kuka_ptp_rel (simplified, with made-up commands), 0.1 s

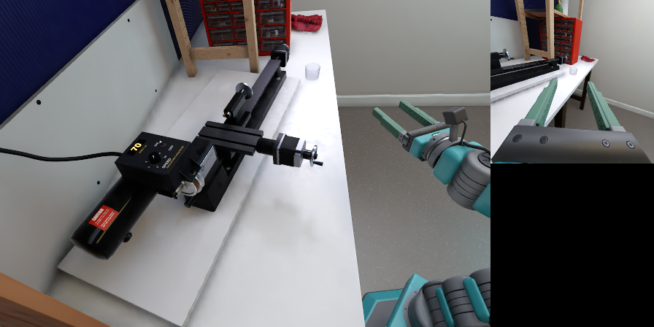R joints -35 -15 0 33 -84 23 -94, 381 -128 1022, 83 -55 -8, -56 -83 0, 56. Torso joints 215. Camera 262 446 1442, 50 -45 -74, -75 -65 -11

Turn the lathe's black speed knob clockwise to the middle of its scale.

PTP_REL {A1 -0.39, A2 0.21, A3 0.56, A4 -0.63, A5 0.03, A6 -0.84, A7 -2.20}
